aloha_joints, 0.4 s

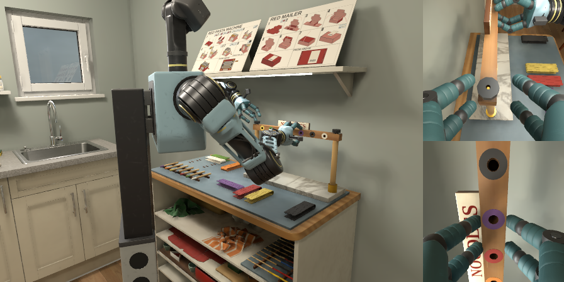R joints 41 -4 -65 75 -45 -34 -102, 601 185 1146, 86 50 1, 1 0 -100, 24, tips 19 -20 131, 19 21 131, -19 21 131, -19 -20 131. L joints -28 98 22 82 146 -70 11, 495 417 1193, 35 -68 -65, -89 -46 0, 42, tips 19 29 131, 19 -29 131, -19 -29 131, -19 29 131. Torso joints 841. Base. Camera -85 -911 1368, 25 95 -20, 96 -26 -2
[-0.482, 1.707, 0.384, 1.423, 2.554, -1.225, 0.189, 0.38, 0.019, 0.029, 0.131, 0.019, -0.029, 0.131, -0.019, -0.029, 0.131, -0.019, 0.029, 0.131, 0.717, -0.063, -1.130, 1.314, -0.788, -0.593, -1.780, 0.22, 0.019, -0.020, 0.131, 0.019, 0.021, 0.131, -0.019, 0.021, 0.131, -0.019, -0.020, 0.131, 0.841, 0.000, 0.000, 0.000]

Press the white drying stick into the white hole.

[-0.335, 1.256, 0.624, 1.673, 2.081, -1.468, 0.449, 0.38, 0.019, 0.029, 0.131, 0.019, -0.029, 0.131, -0.019, -0.029, 0.131, -0.019, 0.030, 0.131, 0.706, -0.042, -1.135, 1.352, -0.778, -0.607, -1.793, 0.42, 0.019, -0.032, 0.131, 0.019, 0.032, 0.131, -0.019, 0.032, 0.131, -0.019, -0.031, 0.131, 0.841, 0.000, 0.000, 0.000]
